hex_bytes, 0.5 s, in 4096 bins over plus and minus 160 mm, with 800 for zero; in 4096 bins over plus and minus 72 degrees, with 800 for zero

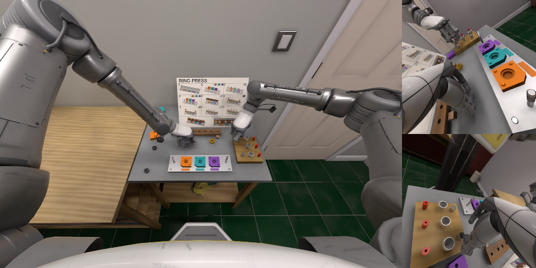R 192 540 425, -1 100 -1, -66 -1 -75, 17, tips 16 26 122, 18 72 124, 7 47 80, -11 43 71. L -76 593 417, 0 100 0, -98 0 -18, 4, tips 17 -37 122, 19 -65 124, 7 -49 67, -11 -47 60. Base. Head 0 50. Camera 607, 0 77 64, 100 0 0

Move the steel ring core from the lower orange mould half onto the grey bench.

80D7AA88D80A7FB762DB5800800800800800800800800800800800800800800800800800800FFF800800800800800800800800800800800800800800800800800
